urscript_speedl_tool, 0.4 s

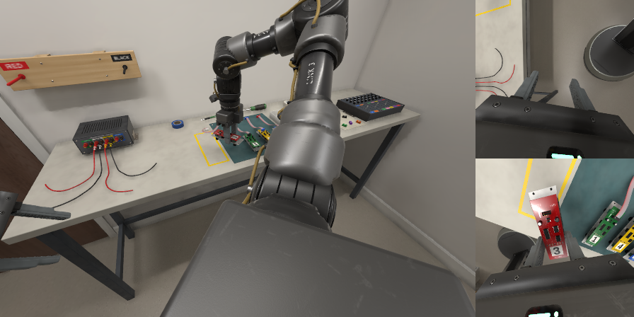R -26 384 590, 0 100 0, 49 0 87, 39. L -323 310 157, 31 86 41, 17 37 -91, 62. Camera 485, 0 64 77, 100 0 0

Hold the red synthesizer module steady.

speedl(in_tool([0.033, -0.130, -0.019, -0.02, -0.01, -1.11]), a=5) # right
rq_move(188) # right
speedl(in_tool([0.076, -0.034, 0.093, 0.69, 0.41, -0.68]), a=5) # left
rq_move(111) # left
